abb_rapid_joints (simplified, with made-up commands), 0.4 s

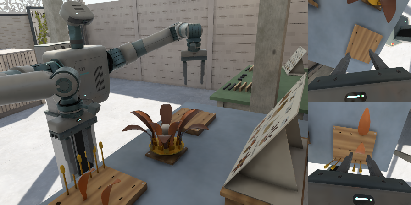R joints 110 69 -103 116 -81 92 -133, 502 -407 173, 0 1 -100, -2 -100 -1, 54. L joints 121 56 -108 111 -72 91 -7, 535 326 247, 0 0 -100, -87 -50 0, 73. Torso joints 665. Base. Camera 1031 -770 578, -53 77 -34, 83 55 -5
T_ROB_R: MoveAbsJ [110.2,69.3,-103.1,116.3,-80.9,91.8,-132.7], v10, fine, tool0;
T_ROB_R: g_MoveTo 54.0;
T_ROB_L: MoveAbsJ [120.6,56.0,-107.6,111.4,-71.8,91.3,-7.2], v10, fine, tool0;
T_ROB_L: g_MoveTo 73.1;
Set_torso [665.5];
Set_base [0.0,0.0,0.0];

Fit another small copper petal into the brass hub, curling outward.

T_ROB_R: MoveAbsJ [106.8,70.0,-106.6,117.3,-85.5,86.4,-133.8], v150, fine, tool0;
Set_base [-0.2,0.0,0.0];
